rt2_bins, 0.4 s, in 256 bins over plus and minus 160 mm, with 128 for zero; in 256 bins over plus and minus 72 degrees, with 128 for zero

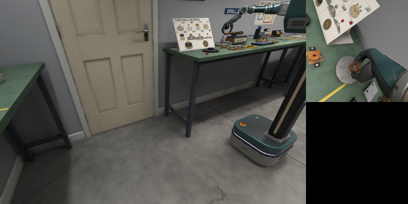R 670 -98 976, -1 0 -100, 79 62 -1, 30, tips 15 24 124, 24 69 125, 6 68 125, -10 43 56, -22 42 51. Base. Camera -437 1315 1100, 78 -38 -50, -45 -89 -2

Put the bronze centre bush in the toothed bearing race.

0 149 132 130 127 128 116 215 128 128 128 128 128 128 128 128 128 128 128 128 128 128 128 128 128 128
